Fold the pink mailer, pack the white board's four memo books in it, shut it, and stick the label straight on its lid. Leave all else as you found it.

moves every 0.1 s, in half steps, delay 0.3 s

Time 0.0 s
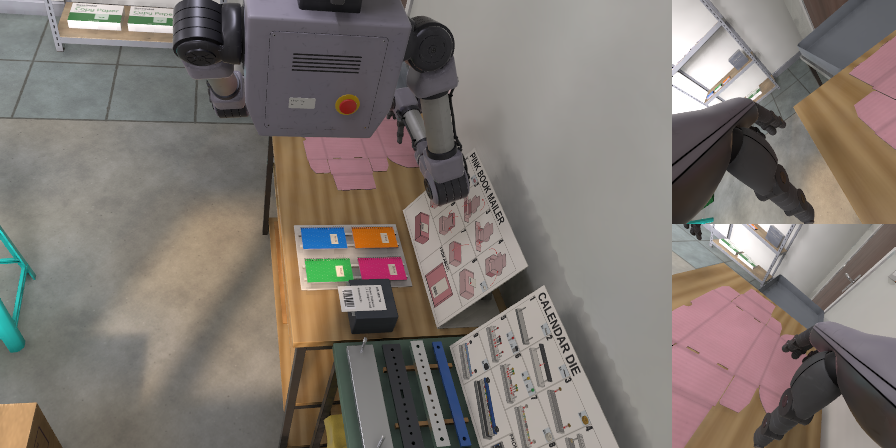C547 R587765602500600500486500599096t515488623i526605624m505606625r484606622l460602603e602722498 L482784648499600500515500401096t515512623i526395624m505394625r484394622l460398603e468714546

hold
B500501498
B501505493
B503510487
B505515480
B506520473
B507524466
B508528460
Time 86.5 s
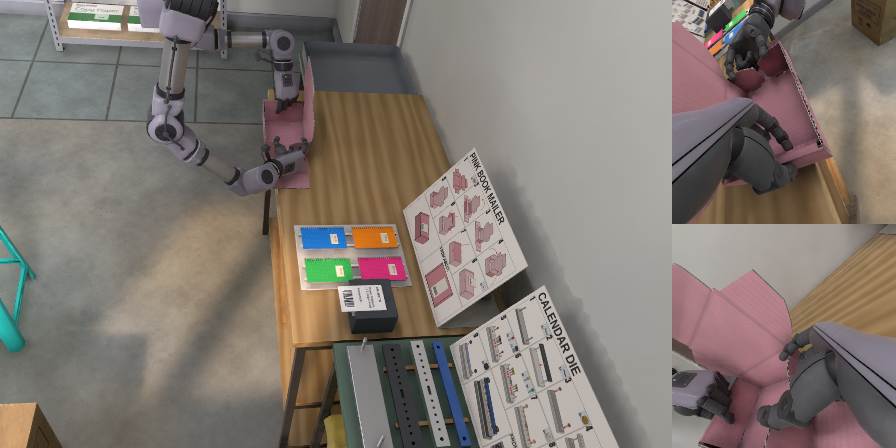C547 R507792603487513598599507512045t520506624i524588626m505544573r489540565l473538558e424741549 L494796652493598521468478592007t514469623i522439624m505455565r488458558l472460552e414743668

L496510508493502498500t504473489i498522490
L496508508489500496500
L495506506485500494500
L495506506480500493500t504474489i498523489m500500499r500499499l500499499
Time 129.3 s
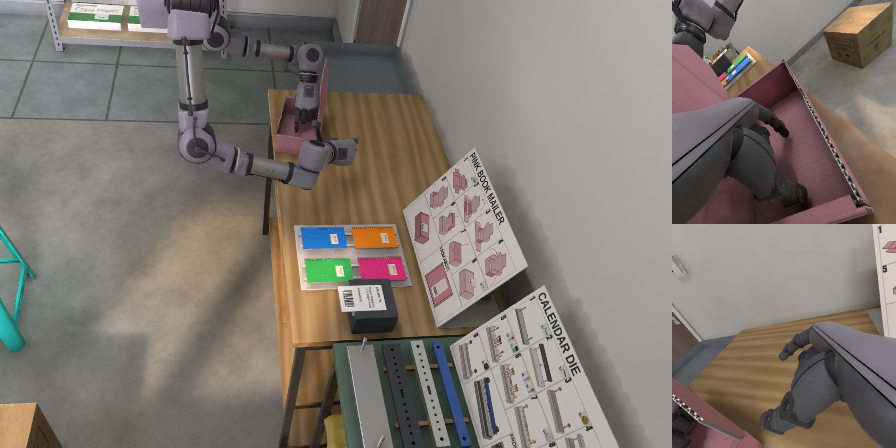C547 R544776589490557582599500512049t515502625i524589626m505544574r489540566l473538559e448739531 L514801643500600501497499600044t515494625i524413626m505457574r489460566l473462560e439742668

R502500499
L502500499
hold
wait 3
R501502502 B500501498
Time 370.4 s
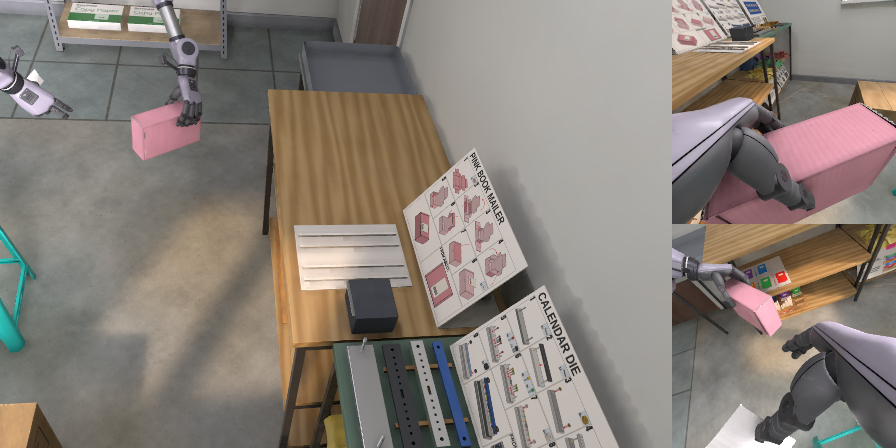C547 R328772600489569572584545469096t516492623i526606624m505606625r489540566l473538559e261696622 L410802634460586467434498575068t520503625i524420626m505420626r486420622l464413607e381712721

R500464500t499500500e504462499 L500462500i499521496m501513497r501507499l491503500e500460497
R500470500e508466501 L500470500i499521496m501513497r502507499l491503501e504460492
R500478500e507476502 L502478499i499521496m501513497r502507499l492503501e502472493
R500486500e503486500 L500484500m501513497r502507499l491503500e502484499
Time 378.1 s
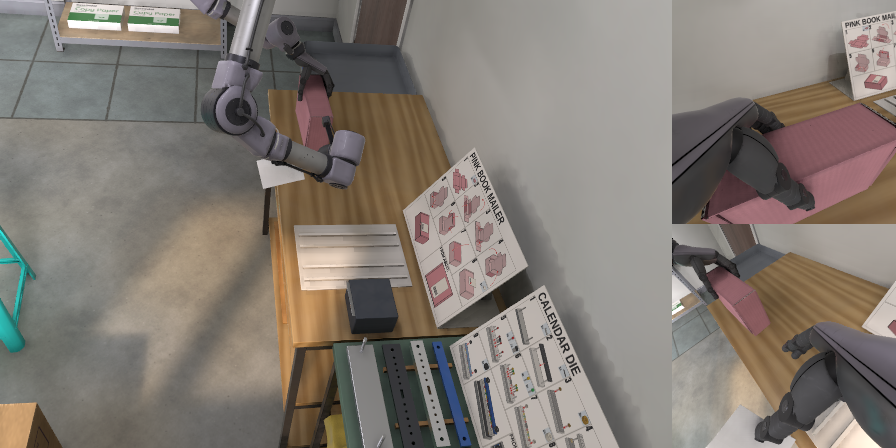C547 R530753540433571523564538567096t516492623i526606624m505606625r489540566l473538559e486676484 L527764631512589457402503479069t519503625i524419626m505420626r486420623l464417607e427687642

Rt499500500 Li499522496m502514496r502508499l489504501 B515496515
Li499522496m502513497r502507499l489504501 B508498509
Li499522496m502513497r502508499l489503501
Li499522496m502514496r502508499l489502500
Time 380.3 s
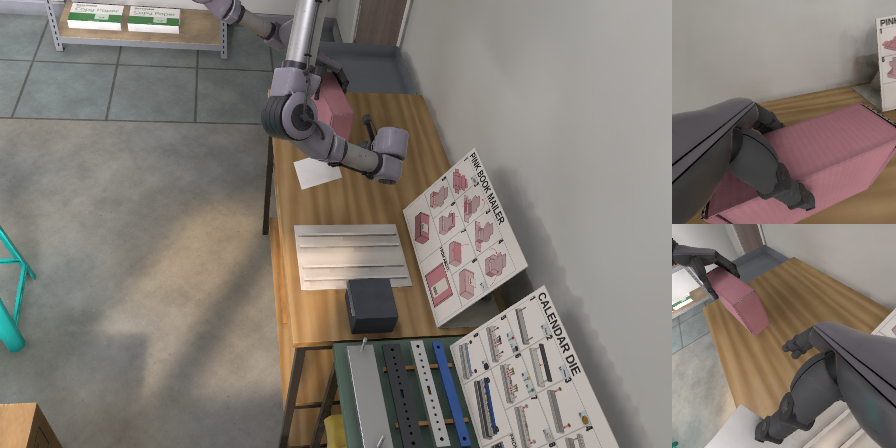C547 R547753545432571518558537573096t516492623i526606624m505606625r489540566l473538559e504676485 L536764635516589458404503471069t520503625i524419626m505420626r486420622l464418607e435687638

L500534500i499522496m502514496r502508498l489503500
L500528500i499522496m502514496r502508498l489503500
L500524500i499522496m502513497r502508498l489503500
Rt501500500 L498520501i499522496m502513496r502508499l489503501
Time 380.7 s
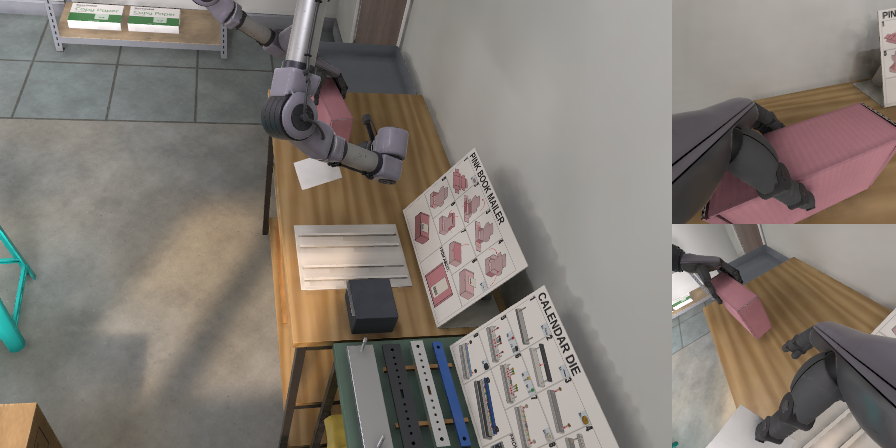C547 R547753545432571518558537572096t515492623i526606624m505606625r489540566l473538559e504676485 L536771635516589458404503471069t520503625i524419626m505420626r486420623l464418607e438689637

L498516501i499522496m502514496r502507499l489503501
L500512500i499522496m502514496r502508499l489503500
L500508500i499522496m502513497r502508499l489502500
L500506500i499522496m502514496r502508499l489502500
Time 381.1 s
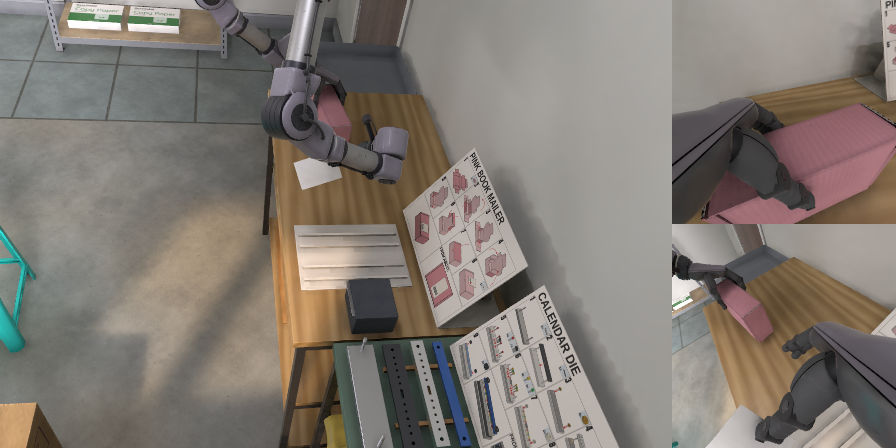C547 R547753545432571518558537572096t515492623i526606624m505606625r489540566l473538559e504676485 L536776635516589458404503471069t520503625i524419626m505420626r486420622l465418607e441690636

L500504500i499522496m502514496r502508499l489503500
Li499522496m502514496r502508499l489503500
Rt499500500 Li499522496m502514496r502508498l489503501
Li499522496m502514496r503508498l489502501
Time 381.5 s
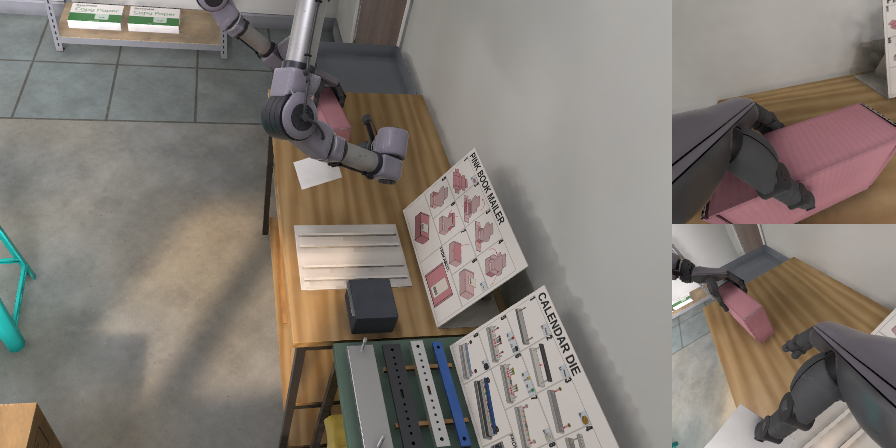C547 R547753545432571518558537573096t516492623i526606624m505606625r489540566l473538559e504676485 L536778635516589458404503471069t520503625i524419626m505420626r486420622l464418607e442691636

Li499522496m502514496r502508498l489503500
Li499522496m502513496r502507499l489502500
Li499522496m502513496r502507499l489503500
Li499522496m502514496r502508499l489503500
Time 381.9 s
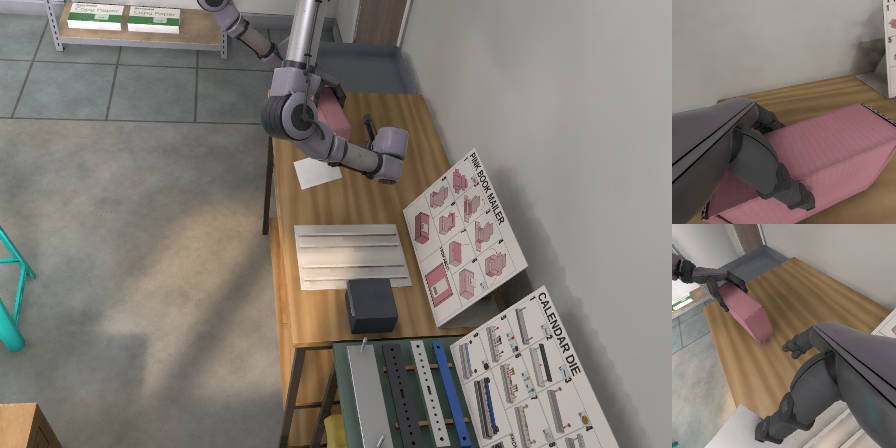C547 R547753545432571518558537573096t515492623i526606624m505606625r489540566l473538559e504676485 L536778635516589458404503471069t520503625i524419626m505420626r486420622l464418607e442691636

Li499522496m502514497r502508499l489503500
Li499522496m502514496r502508499l489503501
Lt500471502i499522496m502514496r502508499l489502501
Li499522496m502514496r502508499l489503500
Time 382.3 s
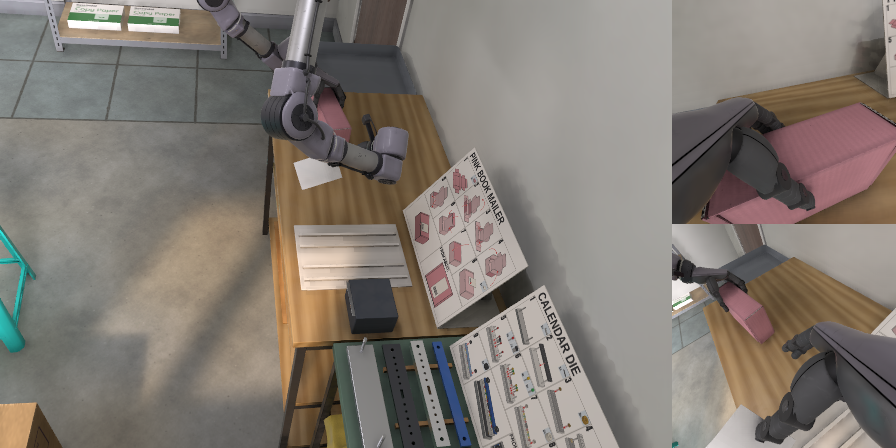C547 R547753545432571518558537573096t515492623i526606624m505606625r489540566l473538559e504676485 L536778635516589458404503471069t520503625i524419626m505420626r486420623l465418607e442691636

Rt501500500 Li499522496m502514496r502508498l489502500
Li499522496m502514496r503508498l489503500
Li499522496m502514496r502508498l489503500
Li499522496m502514496r502508499l489503500
Li499522496m502514496r502508499l489502501
L500500500t500481502i500514498m501509498r502505499l494501501
Lt500496501i500503500m500502500r500501500l498501500
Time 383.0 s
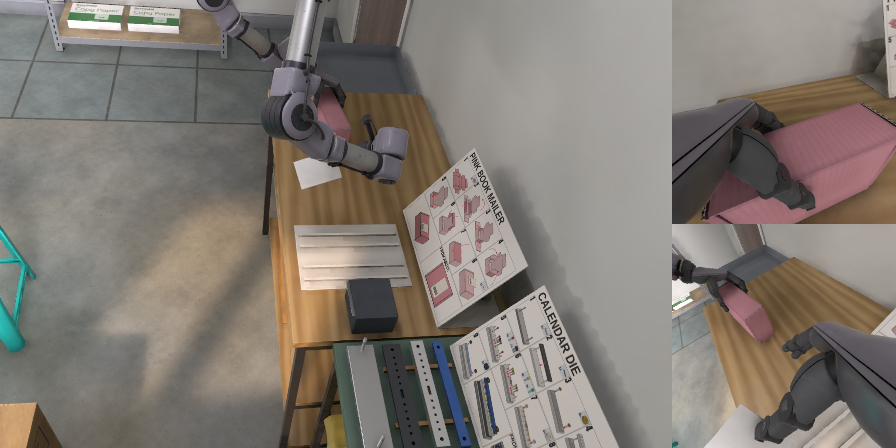C547 R547753545432571518558537573096t516492623i526606624m505606625r489540566l473538559e504676485 L536778635516589458404503471069t520503625i524419626m505420626r486420622l465418607e442691636

Rt499500500 Lt500501500i500499500m500499500r500499500l500500499
hold
Lm500500499r500499500l500499500
Lt500499501i500499500m500499500l500498500
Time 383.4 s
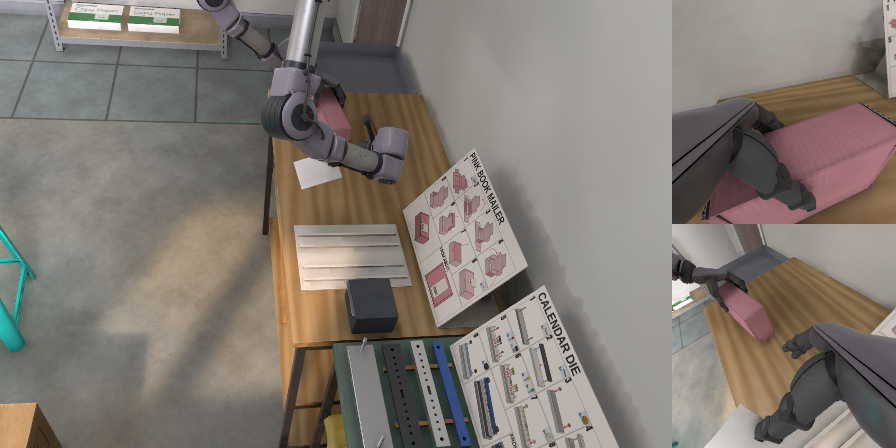C547 R547753545432571518558537572096t516492623i526606624m505606625r489540566l473538559e504676485 L536778635516589458404503471072t520505625i524418626m505419627r486419623l465418607e442691636

Lt500502500i500497500m500497500r500497500l499496500
Lt498504499i501490499m500491499r499491499l499493501
Lt496504499i501485499m500485498r498483499l498489500
Lt495504498i501485499m500482499r498482499
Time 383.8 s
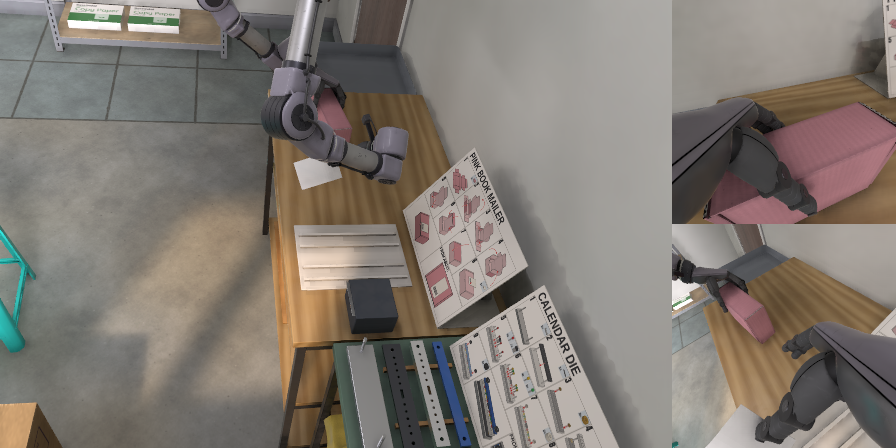C547 R547753545432571518558537573096t515492623i526606624m505606625r489540566l473538559e504676485 L536778635516589458404503471078t520509624i524415626m505416627r486417623l464415606e442691636

Rt501500500 Lt497502499m500486499r499486500l499493498
Lt499500500i500496500m500493500l498492496
Li500497499r500497500
Ll499494497
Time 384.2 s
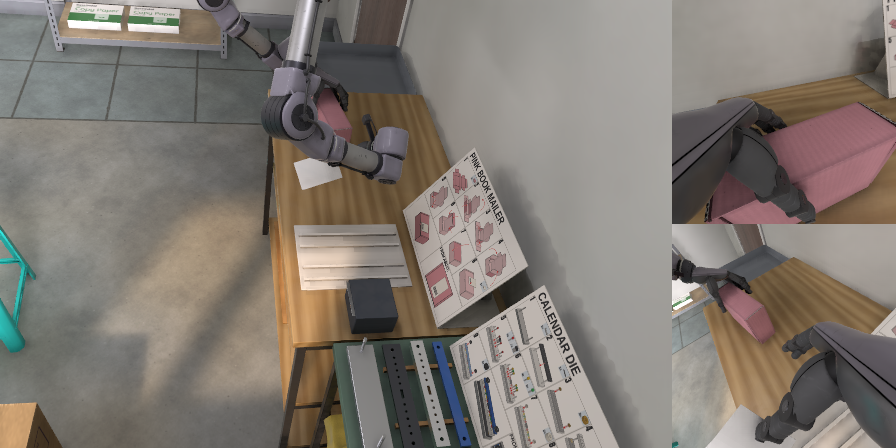C547 R547753545432571518558537573096t515492623i526606624m505606625r489540566l473538559e504676485 L536778635516589458404503471096t515513623i526397625m505396625r484396622l461403606e442691636

Ll500499500
hold
Ll500501501
Rt499500500
hold
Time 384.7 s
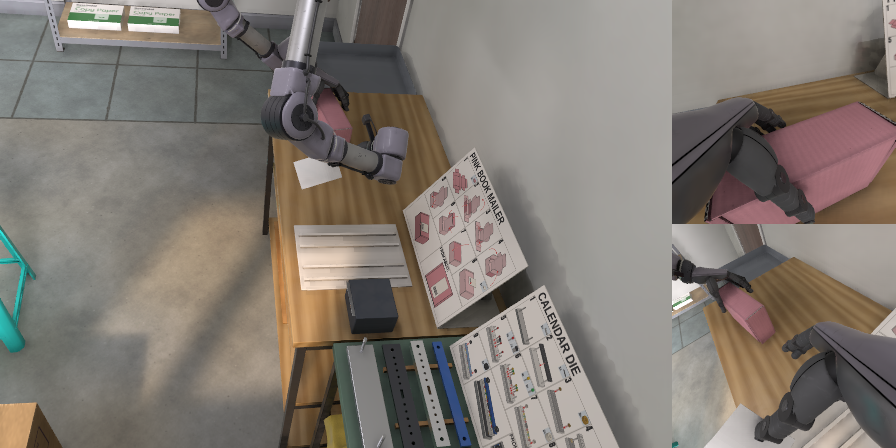C547 R547753545432571518558537573096t516492623i526606624m505606625r489540566l473538559e504676485 L536778635516589458404503471096t515512623i526395624m505394625r484394622l460397603e442691636

hold
hold
hold
hold
hold
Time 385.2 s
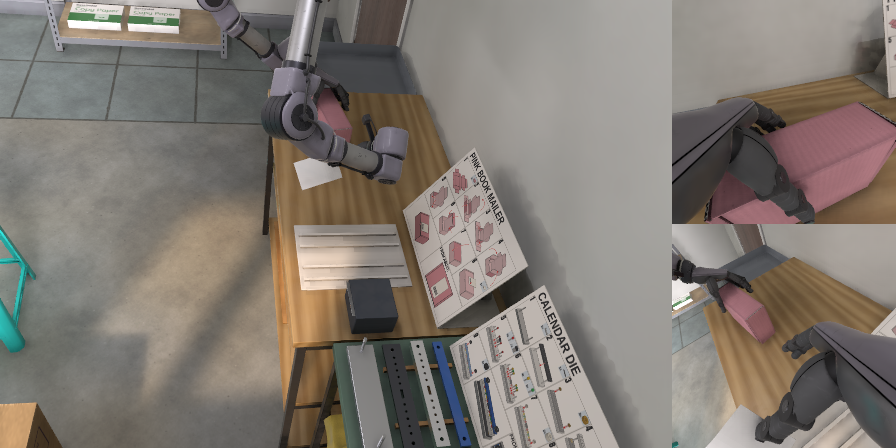C547 R547753545432571518558537573096t515492623i526606624m505606625r489540566l473538559e504676485 L536778635516589458404503471096t515512623i526395624m505394625r484393622l460399604e442691636

hold
Rt501500500
hold
hold
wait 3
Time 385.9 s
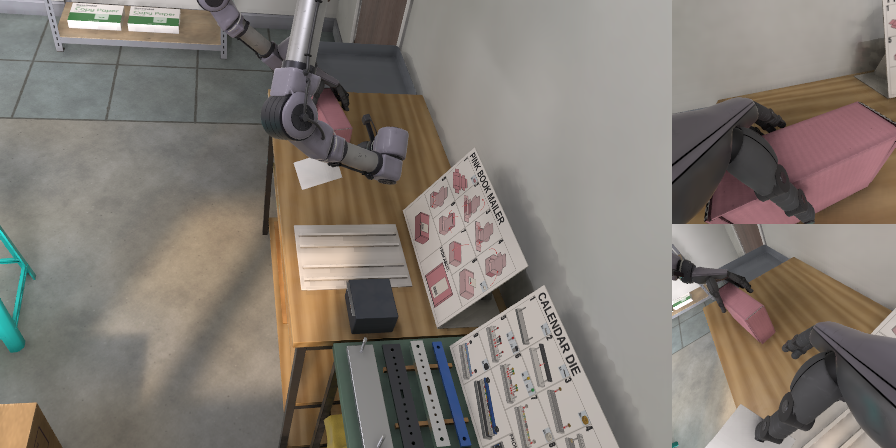C547 R547753545432571518558537573096t516492623i526606624m505606625r489540566l473538559e504676485 L536778635516589458404503471096t515512623i526395624m505394625r484393622l460399604e442691636

hold
Rt499500500
hold
hold
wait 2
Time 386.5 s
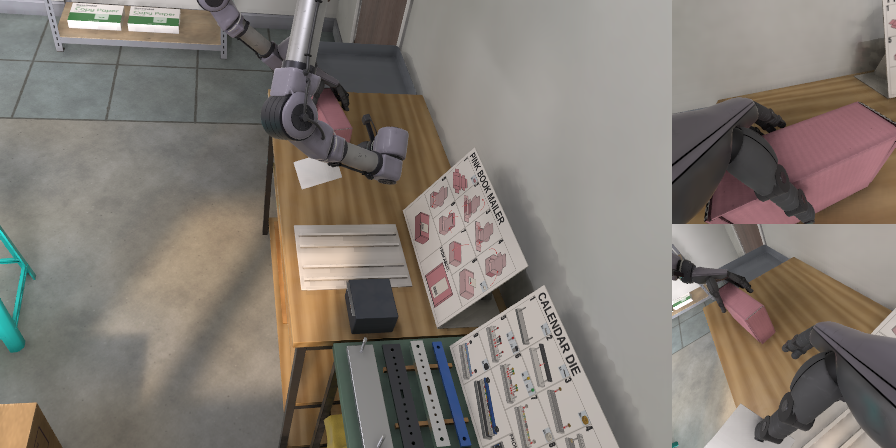C547 R547753545432571518558537573096t516492623i526606624m505606625r489540566l473538559e504676485 L536778635516589458404503471096t515512623i526395624m505394625r484393622l460399604e442691636

hold
hold
hold
Rt501500500
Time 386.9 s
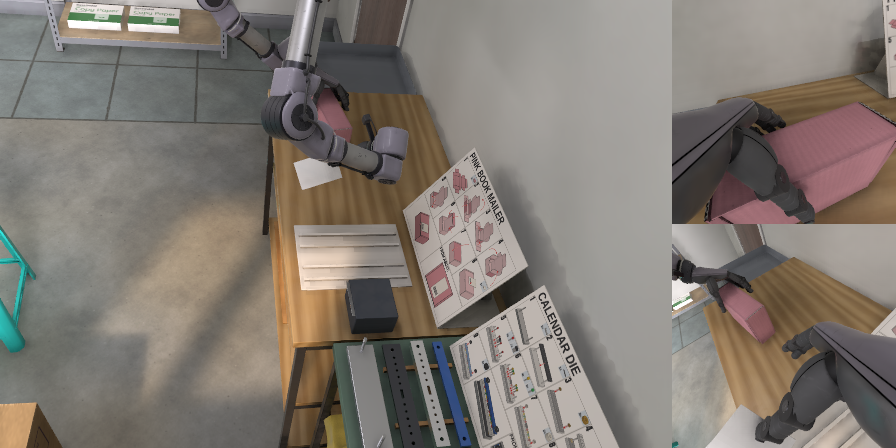C547 R547753545432571518558537573096t515492623i526606624m505606625r489540566l473538559e504676485 L536778635516589458404503471096t515512623i526395624m505394625r484393622l460399604e442691636

hold
hold
hold
hold
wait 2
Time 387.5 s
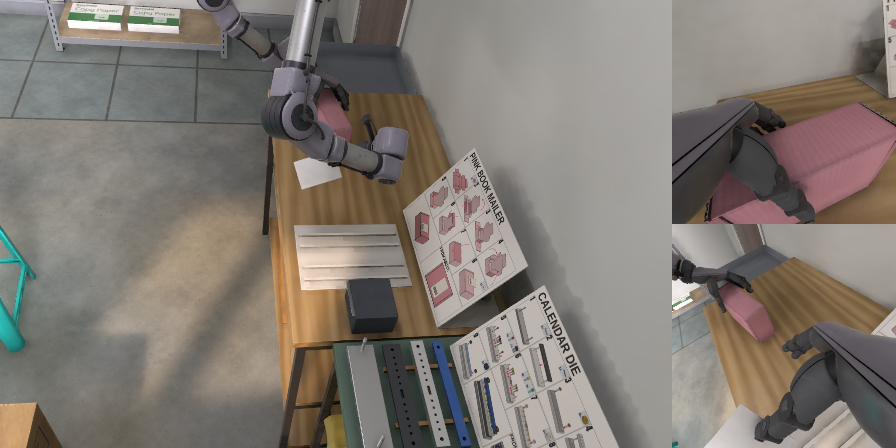C547 R547753545432571518558537573096t516493623i526606624m505606625r489540566l473538559e504676485 L536778635516589458404503471096t515512623i526395624m505394625r484393622l460399604e442691636

R497510525500502500500 L500480503
R493522550502504499500t499500500 L498460504
R490526563502504499500 L496456511
R492524559502506499500 L497454510
R493522553 L495454514492502503500
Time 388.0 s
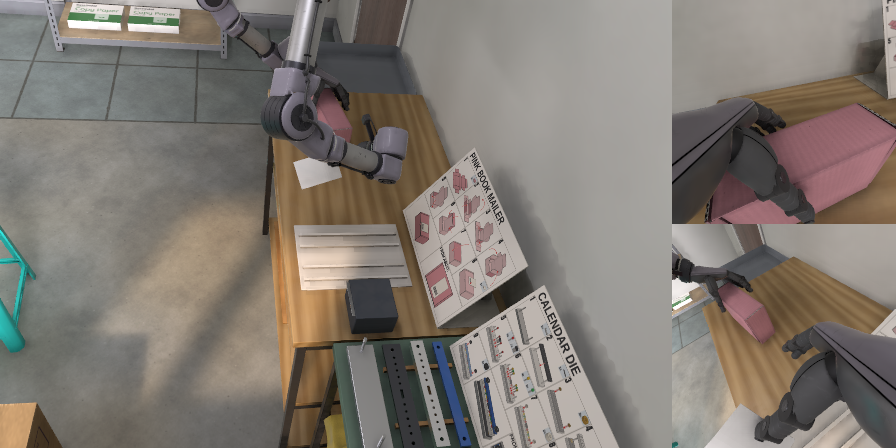C547 R547753547432571518558538572096t516492623i526606624m505606625r489540566l473538559e504678486 L536776634516589458404504471096t515512623i526395624m505394625r484393622l460399604e441690636

R493522550500504497500 L487452520484504509500
R493522550500504497500 L480460530479508516500
R492522546502504499500 L475470537476510518500
R495518539t501500500 L471486545479512519500
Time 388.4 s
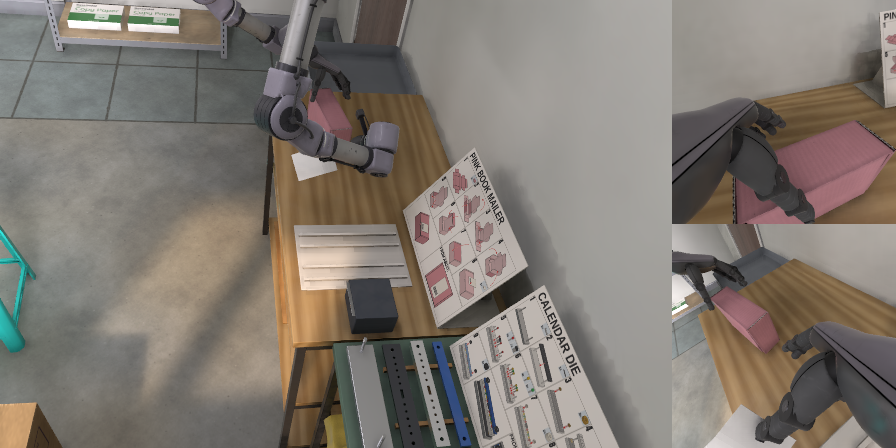C547 R545759560433571521561536571096t515492623i526606624m505606625r489540566l473538559e499686498 L535766637515589456404502471096t515512623i526395624m505394625r484393622l460399604e435688641

R496516531502502499500 L463496551483518518500
R495514526 L453502564488524517500
R494514525499502498500 L445506573491528517500
R494514525 L443508574491530517500
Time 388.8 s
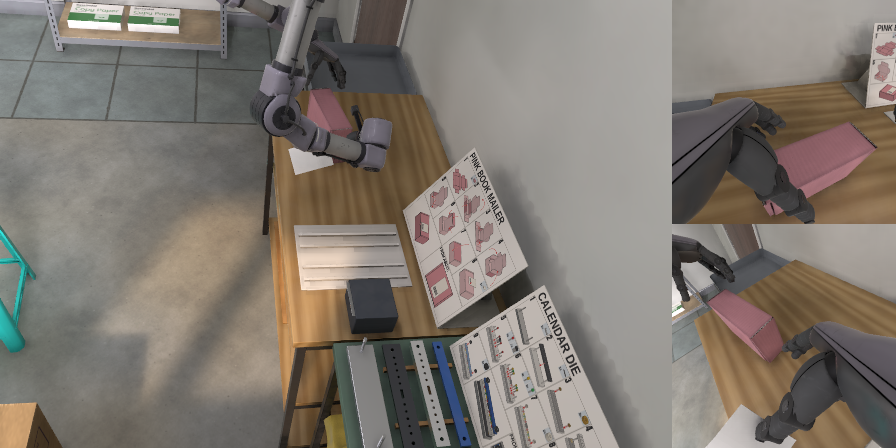C547 R543764571434571524563535569096t516492623i526606624m505606625r489540566l473538559e496691509 L528760645498581441403484481096t515512623i526395624m505394625r484393622l460399604e433686664

R494514525 L449508569492528516500
R496514521 L460508550495520514500
R496514518 L474508535499514508500
R493514518t499500500 L487514515501508504500
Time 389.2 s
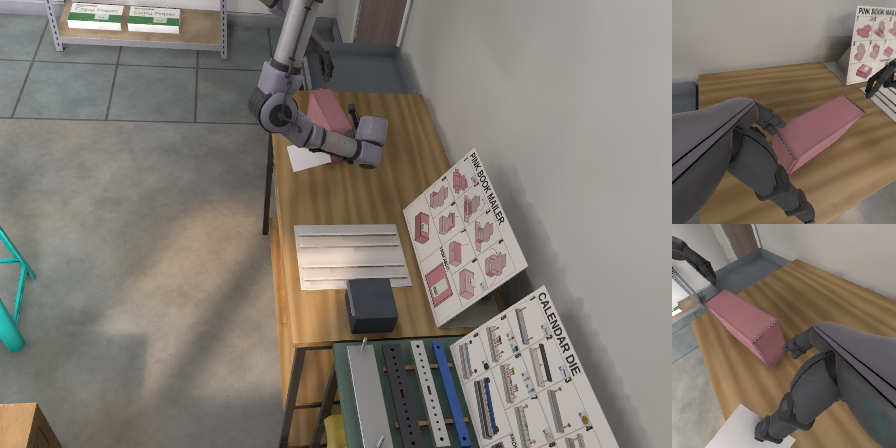C547 R542767576435572524564535568096t516493623i526606624m505606625r489540566l473538559e495693513 L517760659478575438404472500096t515512623i526395624m505394625r484393622l460399604e434683678

R492516519 L497522502
R493516518 L502530493
R495514516 L504538489500500500500
R495514514 L507546482
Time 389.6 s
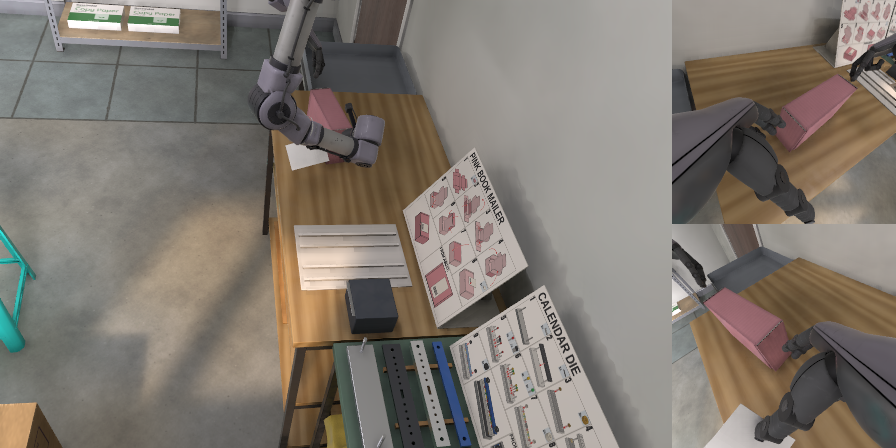C547 R541770581435572524564535568096t516492623i526606624m505606625r489540566l473538559e494695519 L510763667466572440407466512096t515512623i526395624m505394625r484393622l460399604e438682684

R496512511 L509546478
R498508507 L505528484
Rt501500500
hold
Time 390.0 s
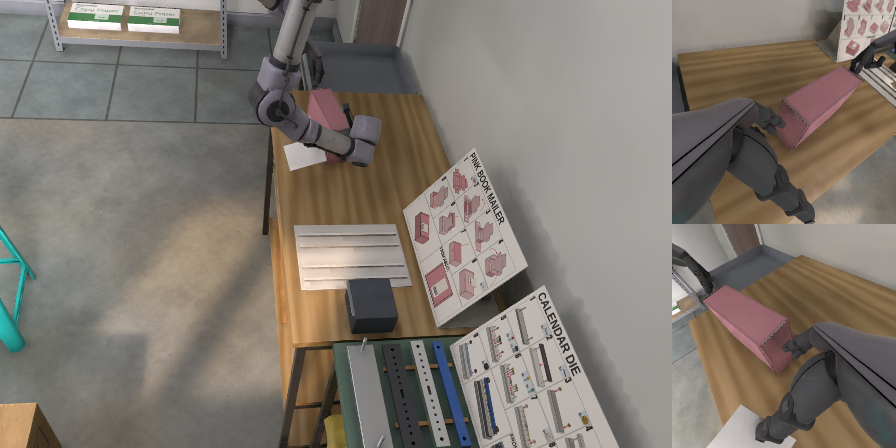C547 R539774584435572524564535569096t515492623i526606624m505606625r489540566l473538559e493696523 L511772664466572439407466512096t515512623i526395624m505394625r484393622l460399604e443688678

L500500500
hold
hold
hold
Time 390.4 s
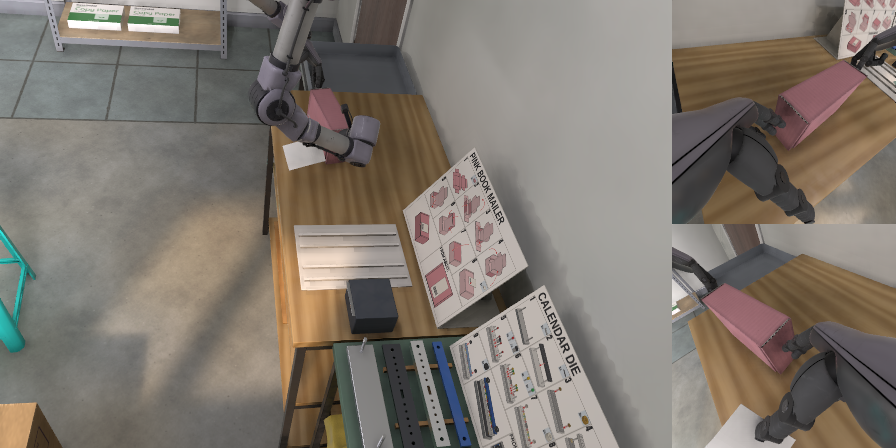C547 R539774585435572524564535568096t516493623i526606624m505606625r489540566l473538559e493696523 L512774663466572440407466512096t515512623i526395624m505394625r484393622l460399604e443688677

hold
hold
hold
Rt499500500
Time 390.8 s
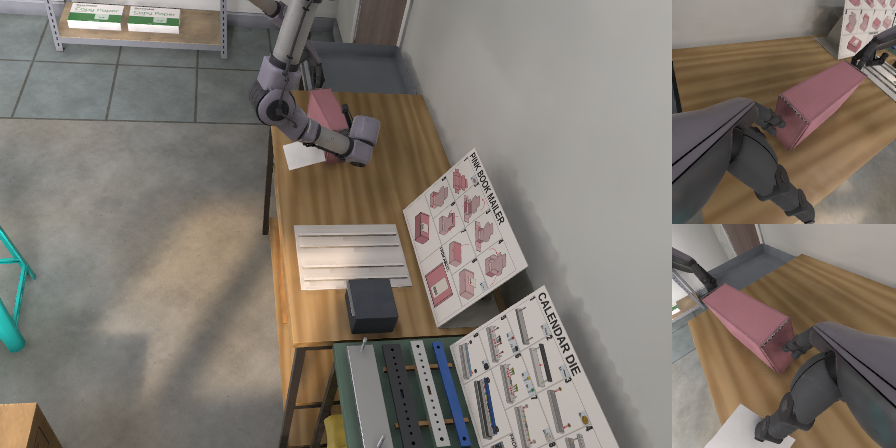C547 R539774585435572524564535568096t516493623i526606624m505606625r489540566l473538559e493696523 L512774663466572440407466512096t515512623i526395624m505394625r484393622l460399604e443688677

hold
R498500504 L499500496
R492500509 L499500488
R490500510 L499500486
R491500512 L502500486
R496500511 L503500488
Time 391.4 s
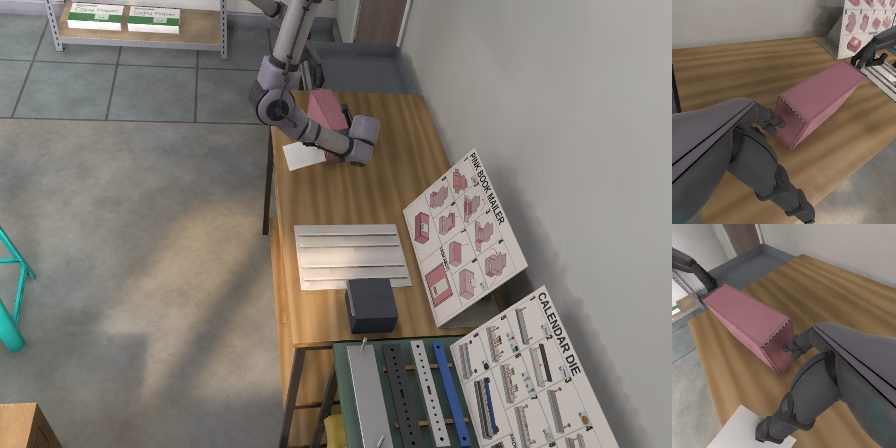C547 R539774586435572524564535568096t515492623i526606624m505606625r489540566l473538559e493696523 L512774662466572440407466512096t515512623i526395624m505394625r484393622l460399604e443688677

R496500508t501500500 L503500490
R494500509 L503500490i500499500
R493500510503500500500 L501500489
Ri501505498 L501500489i501495499
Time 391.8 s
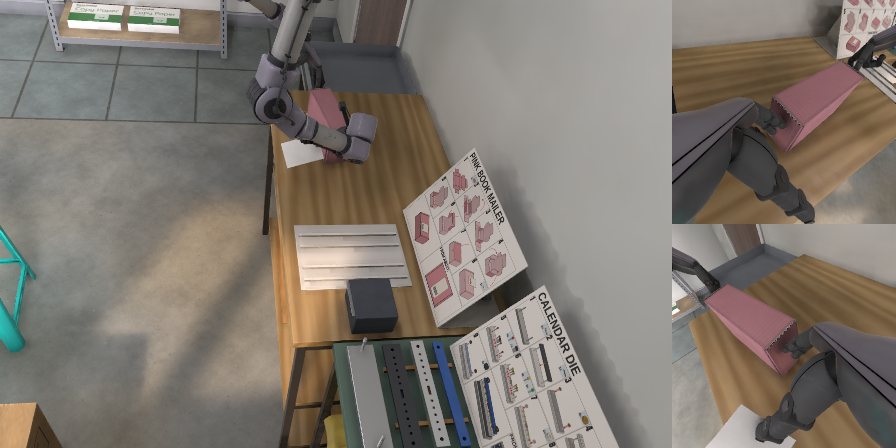C547 R538774588435572524565535568096t515492623i526604625m505606625r489540566l473538559e492696525 L512774659466572440407466511096t515512623i526397625m505394625r484393622l460399604e442689675

Ri501507497 Li501492497
Ri501509497 Li501490497
Ri501511496 L503500490497504500500i501490496
Ri501512496 Li501489496
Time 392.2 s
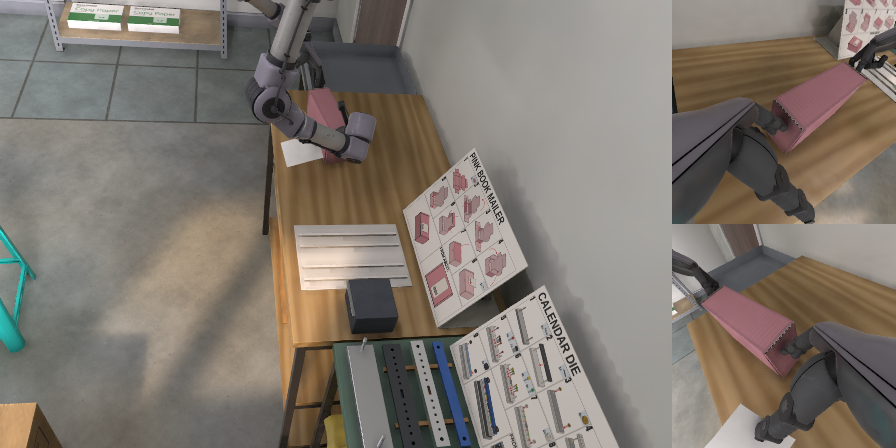C547 R537774588436573526566534567096t516493623i525600626m505606625r489540566l473538559e491696525 L512774659467573440407465510096t515512623i525401626m505394625r484393622l460399604e442689675

Ri501512495 Li501488495
R501498512501496502500i501513495 L508498494i501487495
R508494514t499500500 L514496495i501487495
R516492518502496503500i501513495 L524492499i501486494
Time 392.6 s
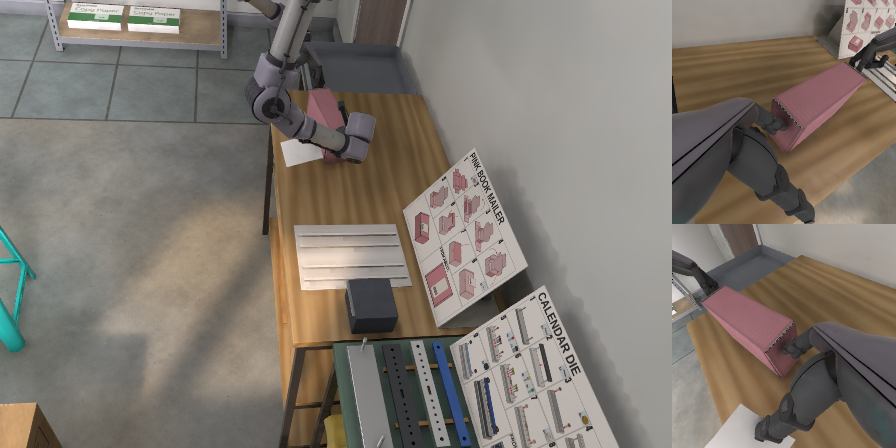C547 R537774588436573526566534567096t516493623i526602626m505606625r489540566l473538559e491696525 L512774659466573440407465510096t515512623i525399626m505394625r484393622l460399604e442689675

R522490519501496504500 L530492500
R529490521i501513495 L536492500i501487494
R534490524501494504500i501512495 L541492501496506501500
R535492526501494504500 L544494502
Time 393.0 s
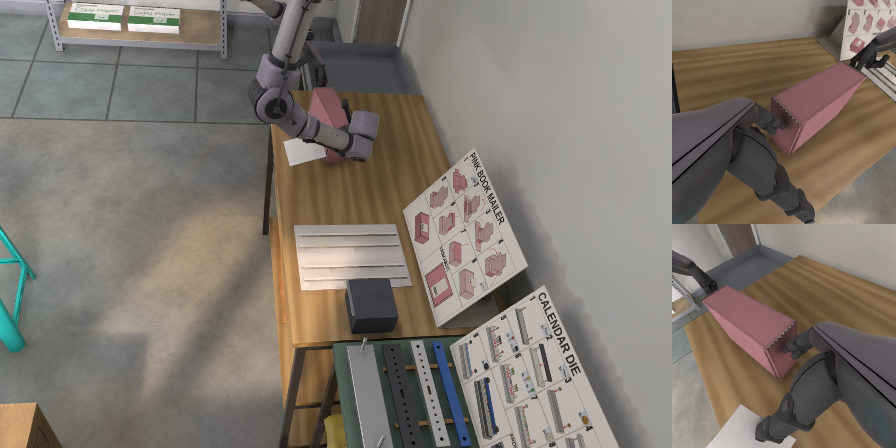C547 R541773589436572525566536566096t515493623i526605625m505606625r489540566l473538559e494697526 L516773661467573440407465509096t515512623i526395625m505394625r484393622l460399604e444689676

R538494526501494504500i501509496 L547494502497506500500
R535498526501494504500t501500500 L544498502i501488495
R536500528501494504500i501507497 L544502502
R532504526i501505497 L541504501497506500500
